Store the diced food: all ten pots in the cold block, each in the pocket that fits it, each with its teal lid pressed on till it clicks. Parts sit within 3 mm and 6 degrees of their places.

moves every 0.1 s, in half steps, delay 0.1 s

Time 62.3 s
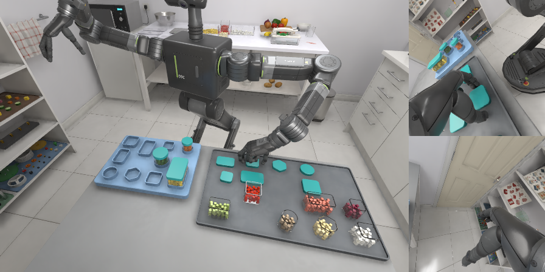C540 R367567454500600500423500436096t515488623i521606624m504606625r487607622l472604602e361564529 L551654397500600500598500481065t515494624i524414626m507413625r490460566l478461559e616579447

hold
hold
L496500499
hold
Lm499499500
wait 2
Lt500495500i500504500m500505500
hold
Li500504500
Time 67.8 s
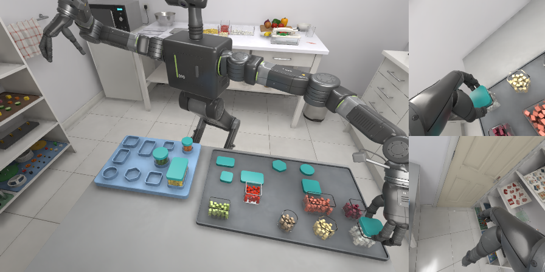C540 R367567454500600500423500436096t515488623i521606624m504606625r487607622l472604602e361564529 L617637320500600500520500598047t516485624i524423625m505423625r490457556l478458551e603585418

L499510501
L499510501
L497510500t502464489
L499510501
L497510500
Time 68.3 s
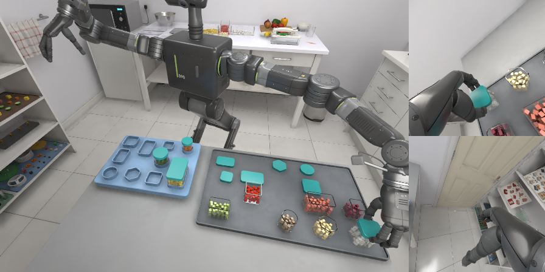C540 R368567454500600500423500436096t515488623i521606624m504606625r487607622l472604602e361564529 L617640320500600500521500598047t516485624i524423625m505423625r490457556l478458551e602585417

L499510501
L499510501
L499510501
L497508500
L499512501
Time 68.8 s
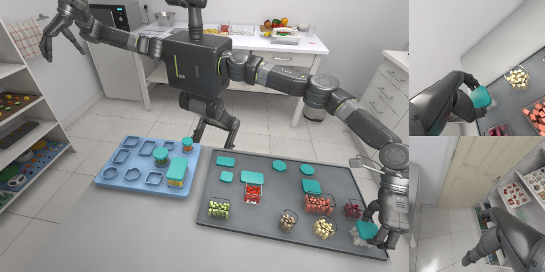C540 R367567454500600500423500436096t515488623i521606624m504606625r487607622l472604602e361564529 L617643321500600499521501598047t515485624i524423625m505423625r490457556l478458551e602586417

L499516501
L499518501
hold
hold
L500504500
L499488501
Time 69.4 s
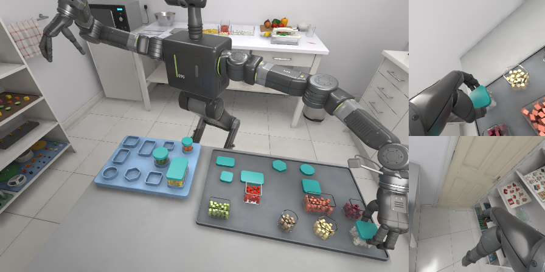C540 R367567454500600500423500436096t515488623i521606624m504606625r487607622l472604602e361564529 L617643321500600499520501598047t515485624i524423625m505423625r490457556l478458551e602586417

L493456501
L480422505
L450398517500500500500
L422394528
L393402536
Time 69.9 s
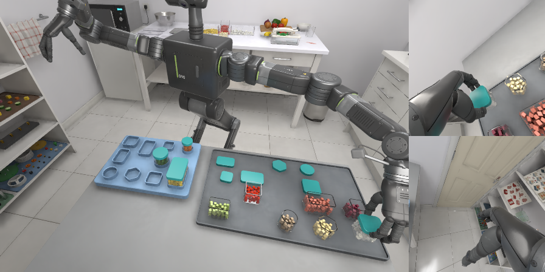C540 R368567453500600500423500436096t515488623i521606624m504606625r487607622l472604602e361564529 L611629322500600500521500598047t515485624i524423625m505423625r490457556l478458551e606582423

L379418539
L369448540e514500520
L369474540e507504510
L369492540e503504503
L368496541e497502494
